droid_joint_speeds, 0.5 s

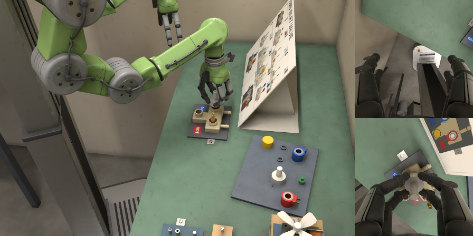R joints -19 -27 66 61 136 125 -147, 423 -76 76, 0 0 -100, 54 -84 0, 14, tips 19 -15 146, 18 15 146, -18 16 146, -18 -14 146. L joints 2 -55 85 85 115 154 -157, 349 206 190, 0 0 -100, 0 -100 0, 126, tips 18 74 147, 18 -74 147, -18 -74 147, -18 74 147. Torso joints 832. Base. Camera 136 -987 908, 12 72 -69, 96 -25 -9

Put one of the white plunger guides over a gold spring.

[0.00, 0.02, -0.08, 0.00, 0.05, -0.09, 0.05, 1.00, 0.000, 0.000, 0.000, 0.000, 0.000, 0.000, 0.000, 0.000, 0.000, 0.000, 0.000, 0.000, 0.00, 0.00, 0.00, 0.00, 0.00, 0.00, 0.00, 0.00, 0.000, 0.000, 0.000, 0.000, 0.000, 0.000, 0.000, 0.000, 0.000, 0.000, 0.000, 0.000, 0.000, 0.000, 0.000, 0.000]
